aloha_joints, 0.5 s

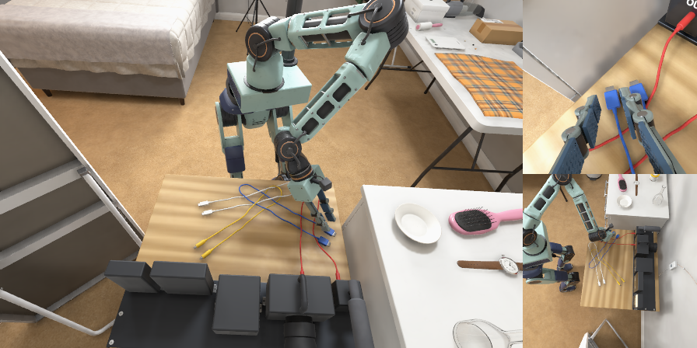R joints -36 63 -53 124 -57 -69 44, 548 37 54, 51 38 -77, 60 -80 1, 30. Torso joints 331. Camera 807 -303 735, -57 24 -79, 32 95 6
[-0.626, 1.103, -0.930, 2.168, -0.998, -1.209, 0.774, 0.22, 0.331]

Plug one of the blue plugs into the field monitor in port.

[-0.620, 1.120, -0.912, 2.147, -0.981, -1.199, 0.775, 0.22, 0.331]
